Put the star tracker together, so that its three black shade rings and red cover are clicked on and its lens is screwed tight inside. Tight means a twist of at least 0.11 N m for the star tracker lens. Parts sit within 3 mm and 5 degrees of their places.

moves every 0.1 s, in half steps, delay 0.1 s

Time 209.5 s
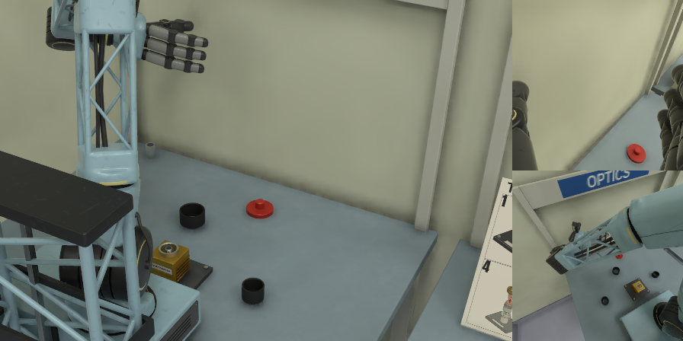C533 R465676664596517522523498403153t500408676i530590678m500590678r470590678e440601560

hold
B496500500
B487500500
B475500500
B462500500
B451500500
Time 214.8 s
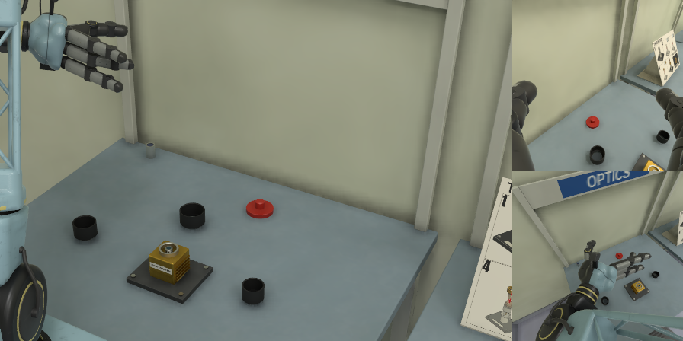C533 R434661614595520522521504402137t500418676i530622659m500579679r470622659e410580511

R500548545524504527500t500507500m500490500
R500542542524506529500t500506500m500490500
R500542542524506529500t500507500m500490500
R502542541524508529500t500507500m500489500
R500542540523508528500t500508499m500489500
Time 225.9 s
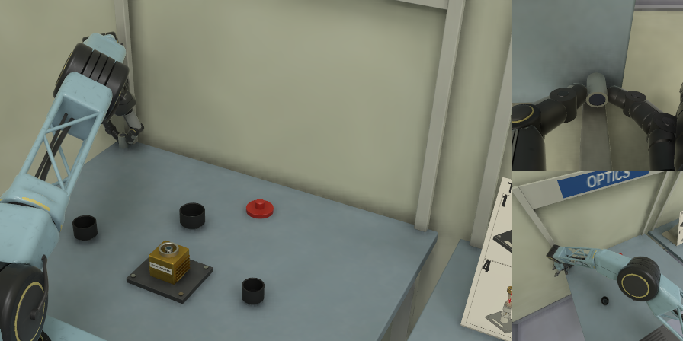C533 R413762704507597521414495550019t500477675i530603673m500519678r470607671e426661579

R509434433r500495503e546402459
R522442415e550390446
R527450404499502501500e549392436
R530460395497506500500e545398432
R536470392496508501500e538406430
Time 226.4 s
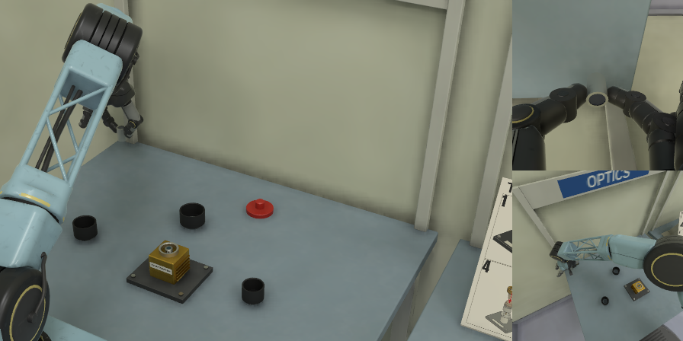C533 R416747687507597523414495550019t500477675i530603673m500519678r470601674e436636566

R539474392496508501500e531412429
R540478391497508500500e528420429
R540480391497508500500e523424428
R540482391497508500500
R542484392497510503500
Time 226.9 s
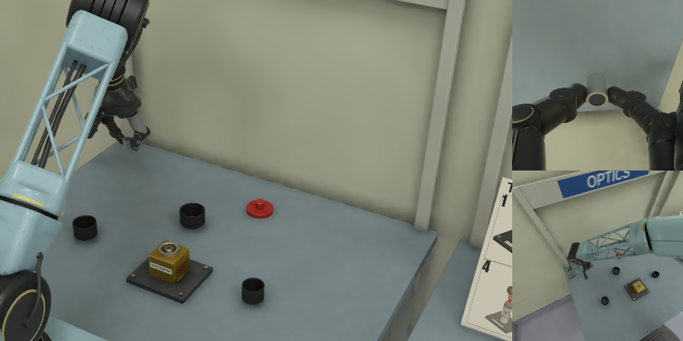C533 R425740659509597522417495556019t500477675i530603673m500519678r470601674e443613548

R542484392497510503500
R542482392497508500500
R540480391497508500500
R539482392497508500500
R542482392497508500500
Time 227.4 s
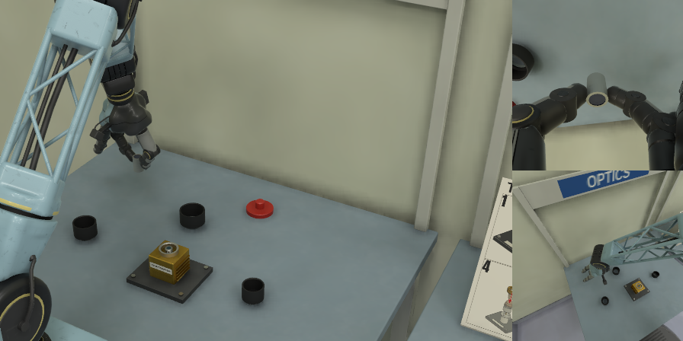C533 R435736631510597521422495562019t500477675i530603673m500519678r470601674e444596527

R542482392497508500500
R540482394499510501500
R542482392499510501500
R542486392497508500500
R540488394497508500500
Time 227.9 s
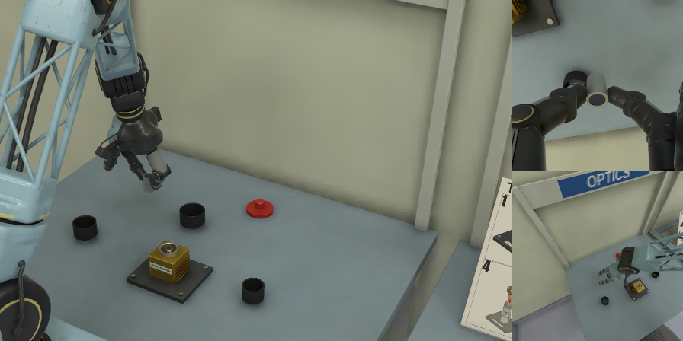C533 R445731603511597520427494568019t500477675i530603673m500519678r470601674e441583506

R540494394497508500500
R540504394499508499500
R537518396499506499500
R532532413
R524544442499502501500
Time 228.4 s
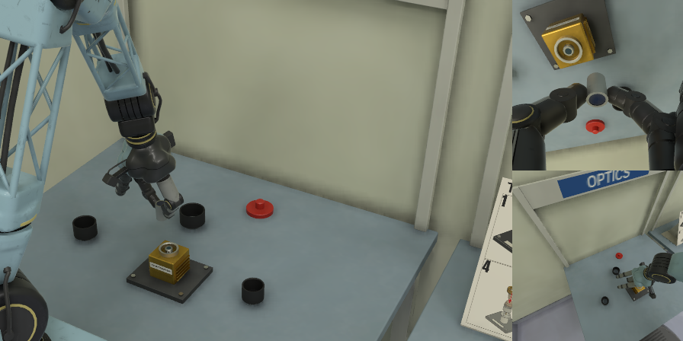C533 R455731576513597519431495573019t500477675i530603673m500519678r470601674e435576488

R512542467
R504524487
hold
hold
hold
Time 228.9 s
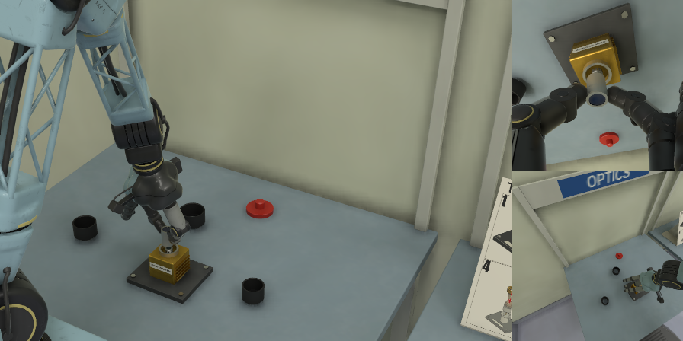C533 R458739567513597519432495573019t500477675i530603673m500519678r470601674e437576489

R500508503
R500518506
R501518504
R501512501
R500506500
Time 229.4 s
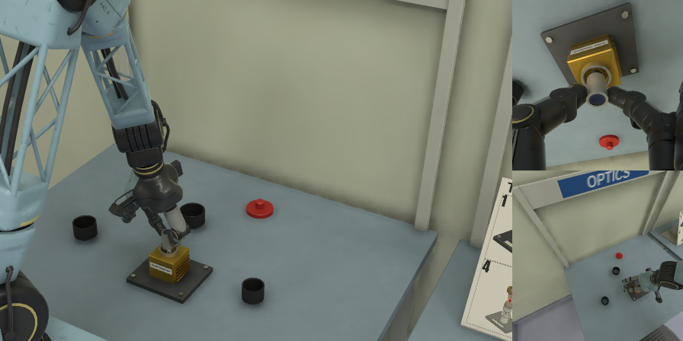C533 R458741568513598518432495573019t500477675i530603673m500519678r470601674e438578492

R500508500
R500512500
R500512500
hold
hold
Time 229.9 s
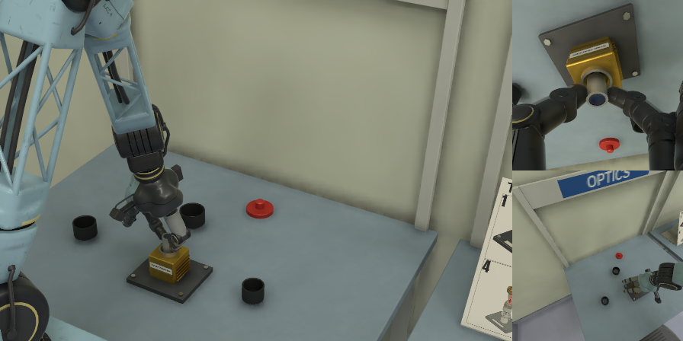C533 R458744568513597518432495573019t500477675i530603673m500519678r470601674e439578494

hold
hold
R500500500500516500500t500513496i500506496m500481493r500500499
R500502500500532500500t500516494m500475490e486500511
R499502501500540500500t500516494i500505497m500475489r500499500
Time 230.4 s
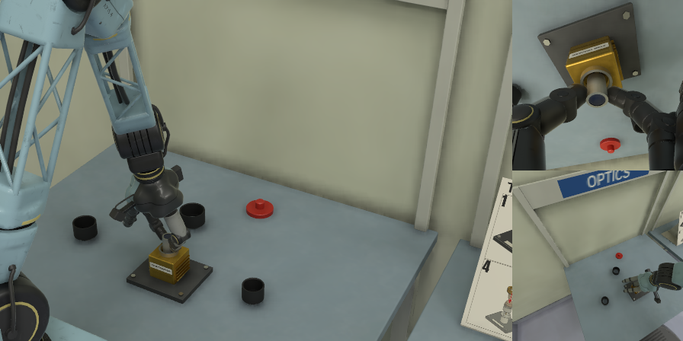C533 R458744568513597518435495576019t500477675i530603673m500519677r470600674e438578495

R500500500500542500500r500495502
R499500501500542500500
R499500501500542500500
R500500500500542500500
R500500500500540500500
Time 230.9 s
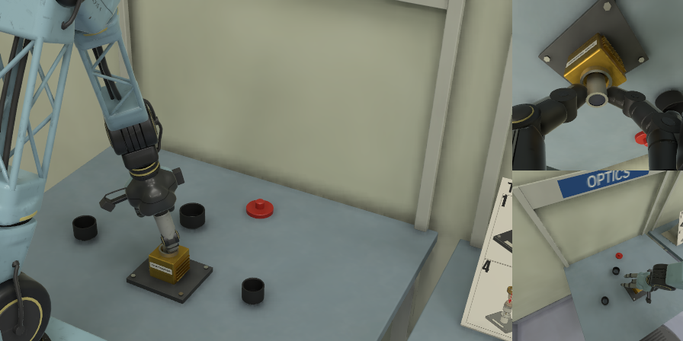C533 R458744568519598512467495594018t500477675i530608670m500518677r470596676e433579499

R499500501500540500500
R500500503500540500500
R499500501500542500500
R500500500500542500500
R501500501500540500500
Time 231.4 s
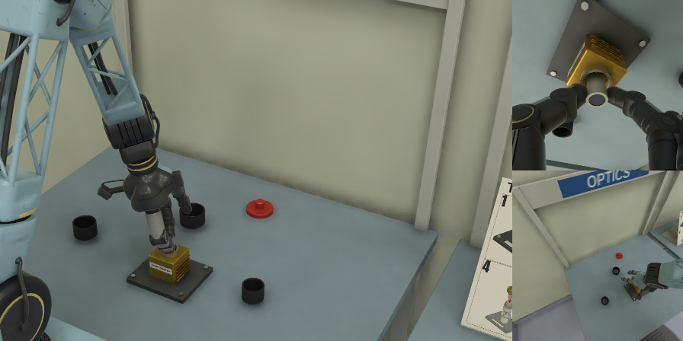C533 R458744568522598504503495600018t500478675i530608670m500518677r470596676e430580503

R500500503500540500500
R500500503500540500500
R501500501500540500500
R501500501500540500500
R501500501500542500500
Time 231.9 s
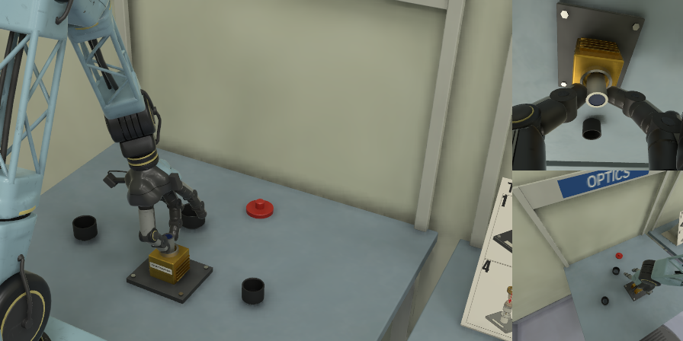C533 R459744568522598496539495592018t500477675i530608670m500518677r470596676e429581507

R501500501500542500500
R500500503500540500500
R501500501500540500500
R501500501500540500500
R501500501500540500500
